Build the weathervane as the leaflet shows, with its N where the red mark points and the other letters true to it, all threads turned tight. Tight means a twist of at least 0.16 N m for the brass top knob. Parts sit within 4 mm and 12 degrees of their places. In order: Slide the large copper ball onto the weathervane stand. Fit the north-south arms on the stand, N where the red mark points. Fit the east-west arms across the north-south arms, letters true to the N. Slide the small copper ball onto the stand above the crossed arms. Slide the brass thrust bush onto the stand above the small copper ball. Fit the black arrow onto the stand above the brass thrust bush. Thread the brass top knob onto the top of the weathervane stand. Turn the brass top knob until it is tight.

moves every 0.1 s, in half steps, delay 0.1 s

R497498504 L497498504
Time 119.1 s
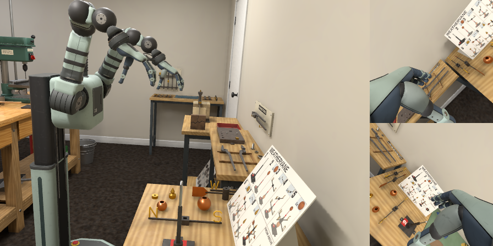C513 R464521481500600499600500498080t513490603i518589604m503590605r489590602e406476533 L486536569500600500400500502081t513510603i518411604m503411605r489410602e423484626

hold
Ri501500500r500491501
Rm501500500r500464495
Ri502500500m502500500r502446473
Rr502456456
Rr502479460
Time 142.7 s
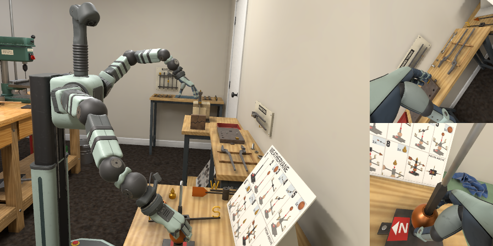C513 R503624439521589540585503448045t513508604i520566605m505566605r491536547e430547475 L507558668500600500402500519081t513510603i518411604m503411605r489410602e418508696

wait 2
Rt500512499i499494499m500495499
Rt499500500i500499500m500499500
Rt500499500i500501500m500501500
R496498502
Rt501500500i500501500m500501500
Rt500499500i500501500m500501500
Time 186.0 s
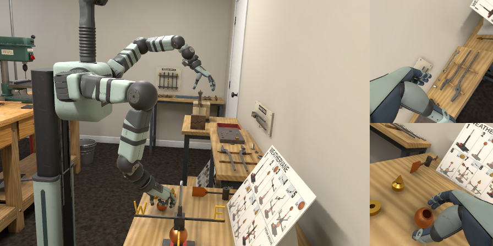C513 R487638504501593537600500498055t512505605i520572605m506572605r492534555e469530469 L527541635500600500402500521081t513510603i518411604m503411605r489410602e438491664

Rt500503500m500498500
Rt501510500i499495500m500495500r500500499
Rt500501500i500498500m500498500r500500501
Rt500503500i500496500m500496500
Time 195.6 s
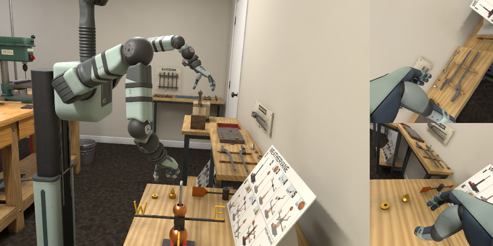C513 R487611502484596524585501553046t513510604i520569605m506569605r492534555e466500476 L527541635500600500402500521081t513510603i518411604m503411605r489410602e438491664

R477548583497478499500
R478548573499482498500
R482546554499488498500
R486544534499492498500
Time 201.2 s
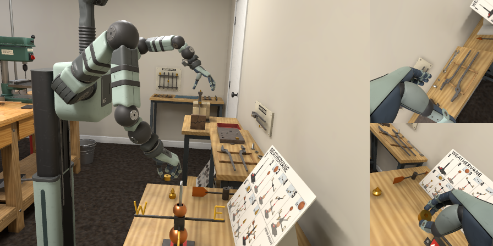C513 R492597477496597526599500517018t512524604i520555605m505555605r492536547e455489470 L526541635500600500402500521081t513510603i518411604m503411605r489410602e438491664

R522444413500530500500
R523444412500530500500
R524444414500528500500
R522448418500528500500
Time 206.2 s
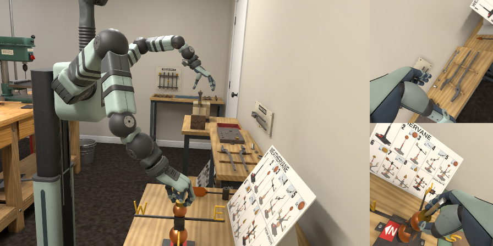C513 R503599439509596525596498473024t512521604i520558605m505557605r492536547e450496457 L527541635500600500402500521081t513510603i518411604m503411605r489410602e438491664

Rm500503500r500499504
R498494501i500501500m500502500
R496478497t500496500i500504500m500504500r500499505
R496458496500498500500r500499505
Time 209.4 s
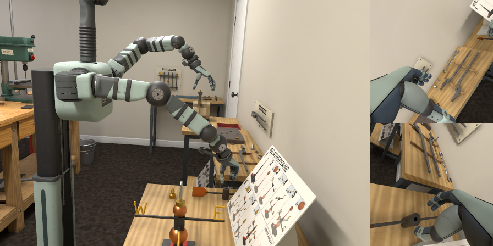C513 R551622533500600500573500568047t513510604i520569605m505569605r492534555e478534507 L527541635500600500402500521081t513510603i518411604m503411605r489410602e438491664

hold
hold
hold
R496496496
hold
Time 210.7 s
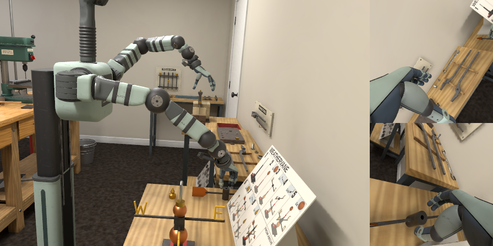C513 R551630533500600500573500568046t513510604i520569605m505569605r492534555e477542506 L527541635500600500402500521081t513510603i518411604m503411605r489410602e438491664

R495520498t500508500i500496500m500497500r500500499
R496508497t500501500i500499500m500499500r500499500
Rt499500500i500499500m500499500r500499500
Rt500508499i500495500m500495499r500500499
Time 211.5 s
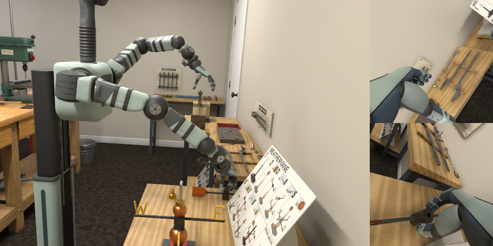C513 R551633533500600500573500568033t513517604i520563605m505563605r492534555e476546506 L527541635500600500402500521081t513510603i518411604m503411605r489410602e438491664

Rt500510500i500489500m500489500
Rt500505499i500498500m500497499
Rt501515496i499494498m500496498r500500498
Rt503525490i498490496m500491495
Rt503527489i498487495m499489495r500500497
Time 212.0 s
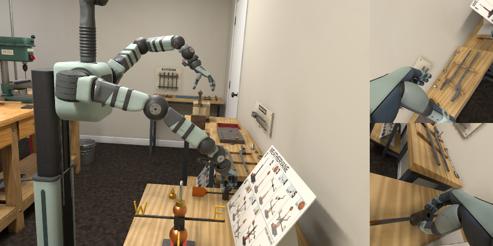C513 R551633533500600500573500568022t513522605i520557606m505556605r492534555e476546506 L527541635500600500402500521081t513510603i518411604m503411605r489410602e438491664

R496498500t503527489i498485495m499487495
Ri498484495r500500498
Rr500500498
Rr500500498
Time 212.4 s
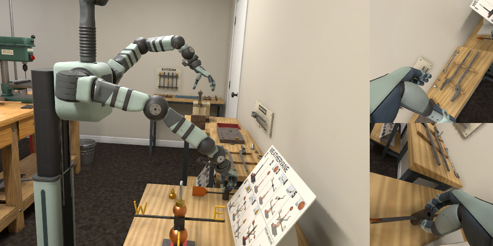C513 R551633533500600500573500568019t513524604i520557605m504555605r492534552e476546506 L527541635500600500402500521081t513510603i518411604m503411605r489410602e438491664

hold
Rr500500498
hold
R494498501
Rr500501498
hold
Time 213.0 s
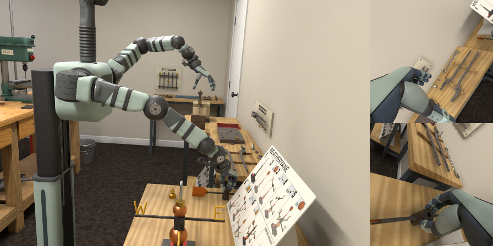C513 R551633534500600500573500568019t512524604i520556605m504555605r492534549e476546506 L527541635500600500402500521081t513510603i518411604m503411605r489410602e438491664

hold
R487478500
R476456501r500501499
R467430501
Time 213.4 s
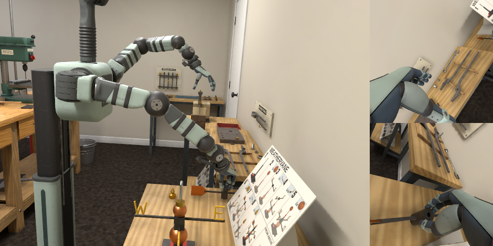C513 R549630534500600500573500568019t512524604i520557605m504555605r492535548e477542507 L527542635500600500402500521081t513510603i518411604m503411605r489410602e438491664

R455416500
R453406495500502500500
R449406487501506502500
R449408478501512502500
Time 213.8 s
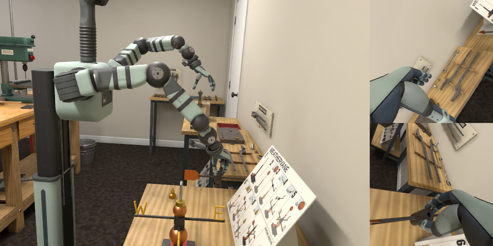C513 R539610533500600500575500566019t512524604i520557605m504555605r492536547e475511512 L526541635500600500402500521081t513510603i518411604m503411605r489410602e438491664

R451412469500516500500
R453416454500520500500e461416506
R454424443501526502500
R458434434501532502500
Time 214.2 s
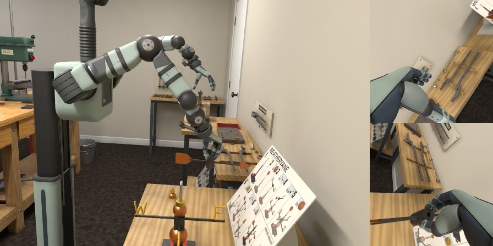C513 R530594525500600500583500556019t512524604i520557605m504555605r492536547e468495513 L527541635500600500402500521081t513510603i518411604m503411605r489410602e438491664

R464446427500534500500
R470458426500534500500
R473466424498536501500
R476470425498536501500
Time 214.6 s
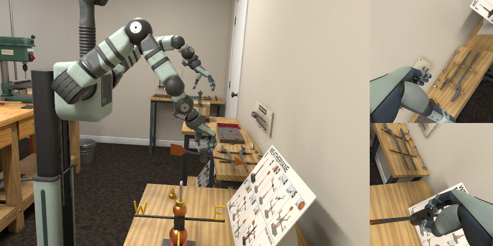C513 R523583509500600500595500532019t512524604i520557605m504555605r492536547e459482511 L527541635500600500402500521081t513510603i518411604m503411605r489410602e438491664

R476470425500536500500
R476470425500536500500
R475470423500536500500
R476470425500536500500
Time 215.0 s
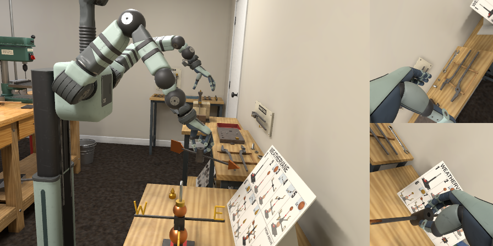C513 R518577493500600500600500505019t512524604i520557605m504555605r492536547e454476508 L527541635500600500402500521081t513510603i518411604m503411605r489410602e438491664

R476470425500534500500
R476470425500534500500
R476472425500536500500
R476470425498536501500
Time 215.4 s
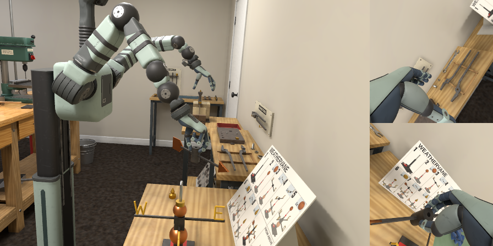C513 R513571476500600501597500478019t512524604i520557605m504555605r492536547e449472505 L527541635500600500402500521081t513510603i518411604m503411605r489410602e438491664

R476470425498536501500
R476470425500536500500
R476472425500536500500
R477470427500534500500
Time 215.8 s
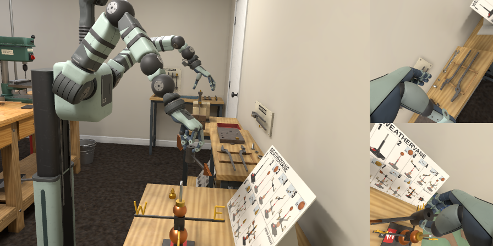C513 R509565459500600500587500451019t512524604i520557605m504555605r492536547e445469502 L527541635500600500402500521081t513510603i518411604m503411605r489410602e438491664

R476472429500534500500
R479486435498532501500
R481500444498526501500
R486520462500518500500
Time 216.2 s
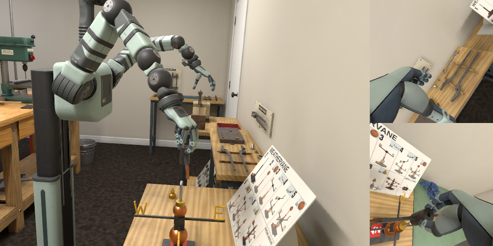C513 R504562444500600500573500431019t512524604i520557605m504555605r492536547e444469499 L526541635500600500402500521081t513510603i518411604m503411605r489410602e438491664

R493534481500510500500e530522489
R495534494
R497524499
hold
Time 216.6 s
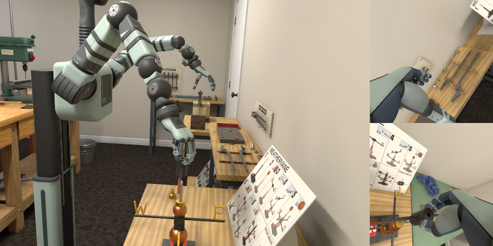C513 R503569440500600501568501427019t512524604i520557605m504555605r492536547e450473496 L527541635500600500402500521081t513510603i518411604m503411605r489410602e438491664

R496500500
hold
hold
hold
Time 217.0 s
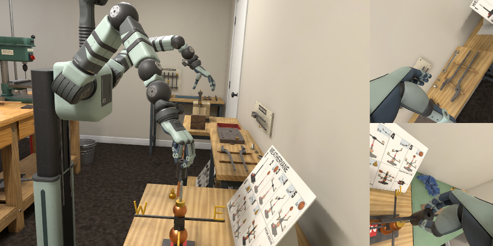C513 R503570440500600500568501427019t512524604i520557605m504555605r492536547e450473495 L526541635500600500402500521081t513510603i518411604m503411605r489410602e438491664

hold
R501498502
hold
hold
hold
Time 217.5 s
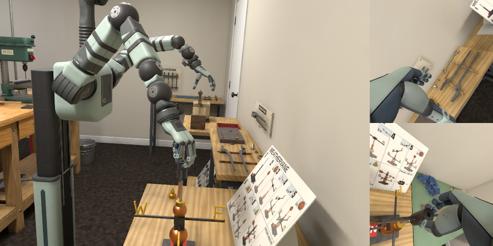C513 R503570440500600500568501427019t512524604i520557605m504555605r492536547e450473495 L527541635500600500402500521081t513510603i518411604m503411605r489410602e438491664

R497502499498500496500
R496508502
R496512502498500496500
R498512501
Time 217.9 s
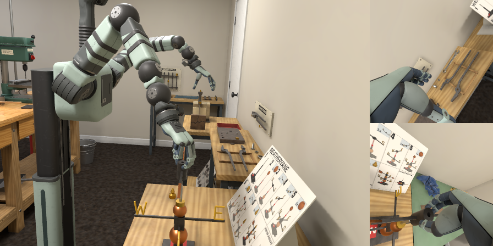C513 R503571440501600500568499427019t512524604i520557605m504555605r492536547e451474495 L527541635500600500402500521081t513510603i518411604m503411605r489410602e438491664

R497512499
R497510499t504526489i497483494m501489495r500501500
R497504499
hold
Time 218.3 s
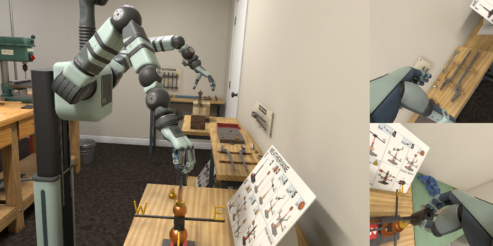C513 R503575440502600499568498427019t513524604i519557605m505555605r492536547e453476494 L527541635500600500402500521081t513510603i518411604m503411605r489410602e438491664

hold
hold
hold
R497516499
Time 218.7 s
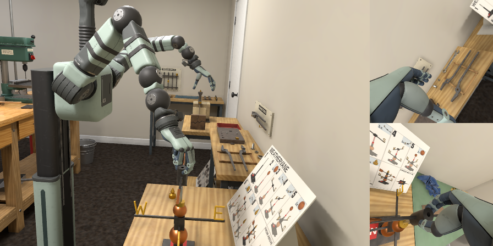C513 R503575440502600499568498427019t513524604i519557605m506555605r492537547e453476494 L527541635500600500402500521081t513510603i518411604m503411605r489410602e438491664

R497536499
R498544501
R498544501
R496534500
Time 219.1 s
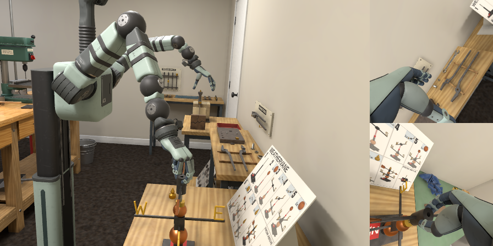C513 R503583440502600499568498427019t513524604i519557605m506556605r492537547e456479493 L527541635500600500402500521081t513510603i518411604m503411605r489410602e438491664

R496522500
R496510502
hold
hold
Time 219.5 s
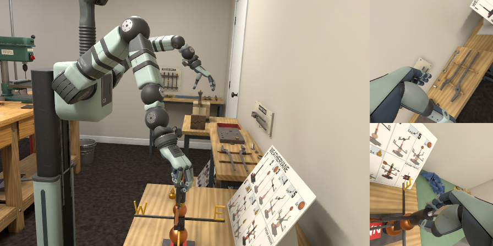C513 R503588440502600499568498427019t513524604i519557605m506556605r492537547e459483491 L527541635500600500402500521081t513510603i518411604m503411605r489410602e438491664

R498496501
hold
R498498501t501514496i499492498m499494498
Rt500501500i500500501m500499500
Rt500499500i500501500m500501500
